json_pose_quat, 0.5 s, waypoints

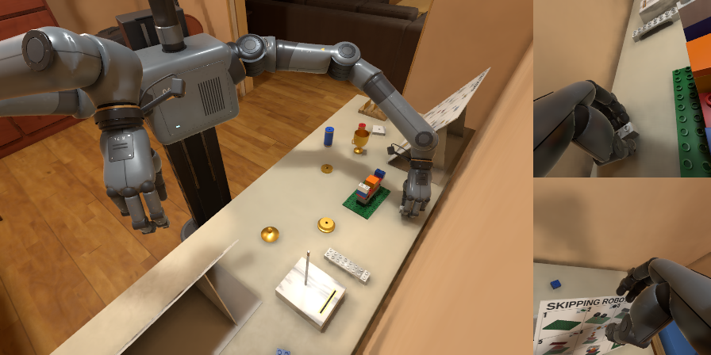R 514 -225 1166, 1 0 -100, 91 -40 1, 44, tips 17 17 123, 26 77 124, 6 77 125, -13 40 66. L 625 435 781, 2 -3 -100, -70 71 -4, 24, tips 17 -27 123, 25 -68 124, 6 -66 125, -13 -40 67. Base. Camera 865 -223 1512, -61 36 -70, 56 83 -6
{"right": {"position": [0.514, -0.225, 1.166], "rotation": [0.002, 0.838, 0.546, 0.005], "gripper": 0.044, "thumb": [0.017, 0.017, 0.123], "index": [0.026, 0.077, 0.124], "middle": [0.006, 0.077, 0.125], "ring": [-0.013, 0.040, 0.066]}, "left": {"position": [0.625, 0.435, 0.781], "rotation": [0.005, -0.380, 0.925, -0.018], "gripper": 0.024, "thumb": [0.017, -0.027, 0.123], "index": [0.025, -0.068, 0.124], "middle": [0.006, -0.066, 0.125], "ring": [-0.013, -0.040, 0.067]}, "base": [0.000, 0.000, 0.000]}

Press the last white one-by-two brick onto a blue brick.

{"right": {"thumb": [0.017, 0.016, 0.123], "index": [0.027, 0.077, 0.124], "middle": [0.006, 0.078, 0.124], "ring": [-0.013, 0.041, 0.066]}, "left": {"gripper": 0.011, "thumb": [0.017, -0.032, 0.123], "index": [0.025, -0.063, 0.124], "middle": [0.006, -0.056, 0.125], "ring": [-0.013, -0.040, 0.066]}}
